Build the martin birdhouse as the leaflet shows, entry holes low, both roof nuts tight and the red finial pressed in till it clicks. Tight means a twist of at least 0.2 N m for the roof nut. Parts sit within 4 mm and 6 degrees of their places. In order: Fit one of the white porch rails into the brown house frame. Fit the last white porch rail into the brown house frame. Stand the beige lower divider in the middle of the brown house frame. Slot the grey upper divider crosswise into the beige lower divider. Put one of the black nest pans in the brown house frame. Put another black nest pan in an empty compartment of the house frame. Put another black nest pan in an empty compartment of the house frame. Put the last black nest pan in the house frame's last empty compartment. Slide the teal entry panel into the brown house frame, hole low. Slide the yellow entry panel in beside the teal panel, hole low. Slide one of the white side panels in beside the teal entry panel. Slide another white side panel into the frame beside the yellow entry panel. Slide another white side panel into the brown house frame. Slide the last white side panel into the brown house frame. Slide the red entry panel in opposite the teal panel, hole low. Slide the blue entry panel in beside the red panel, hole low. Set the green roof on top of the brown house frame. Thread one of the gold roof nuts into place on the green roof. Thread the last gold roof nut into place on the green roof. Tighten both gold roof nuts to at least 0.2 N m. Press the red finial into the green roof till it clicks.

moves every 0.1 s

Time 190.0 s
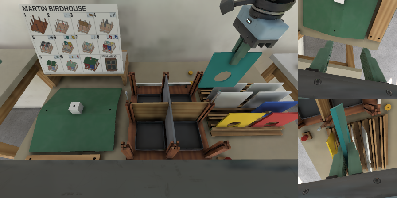C555 R563561328500600499500501600006e618508275 L398553312499600500501500400050e360523250 E500556

R451500516
R452501516
R452501517
R451500517e456495521
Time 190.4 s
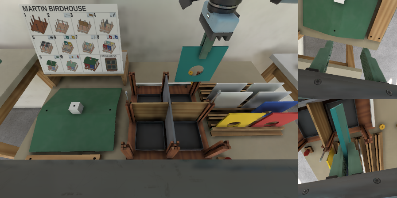C555 R541561336500600499500501600006e600507288 L398553312499600500501500400050e360523250 E500556

R451500516
R452500516
R453501517
R454500516
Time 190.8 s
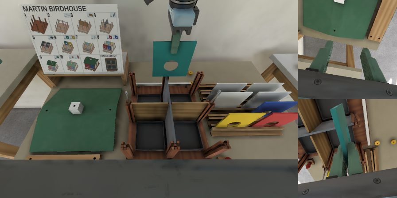C555 R520561343500600499500501600006e579507296 L398553312499600500501500400050e360523250 E500556

R456500515
R463500513
R472500510
R485500505
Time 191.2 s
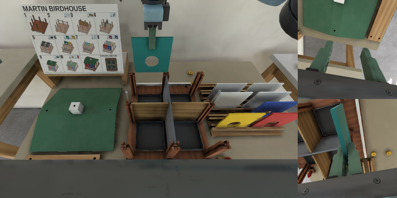C555 R504561349500600499500501600006e560510299 L398553312499600500501500400050e360523250 E500556

R495500502
R500499501
hold
hold
hold
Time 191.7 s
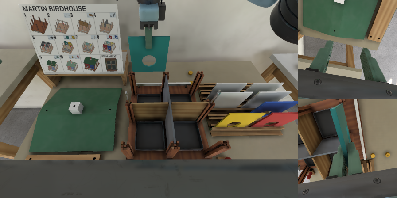C555 R502561350500600500500500600006e559511299 L398553312500600500501500400050e360523250 E500556

hold
R501500499
hold
hold
hold
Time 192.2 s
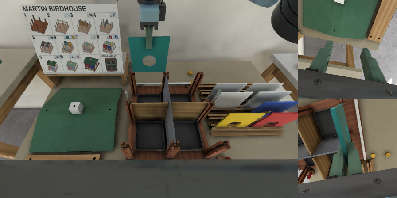C555 R502561350500600500500500600006e559511299 L398553312500600500501500400050e360523250 E500556

R499503499
R499506498
R500507499
R500507499
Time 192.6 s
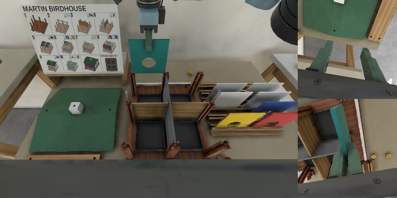C555 R502563349500600500500500600006e559511299 L398553312500600500501500400050e360523250 E500556

R500508499
R500509500
R500515500
R500523499e502507502
